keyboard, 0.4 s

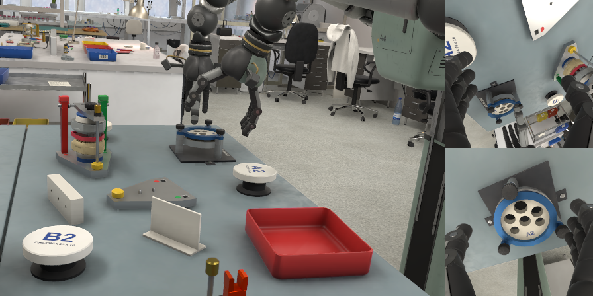R -49 265 1258, -1 100 0, -1 0 100, 121, tips 0 -70 145, 23 69 147, 0 69 147, -23 68 146. L 10 207 997, -38 91 18, -92 -36 -13, 109, tips 0 64 145, 23 -63 146, 0 -63 146, -23 -63 146. Base. Camera 1241, 2 27 96, 100 -8 0

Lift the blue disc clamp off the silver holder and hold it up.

R> d14 f3 w3 e26 L> x1
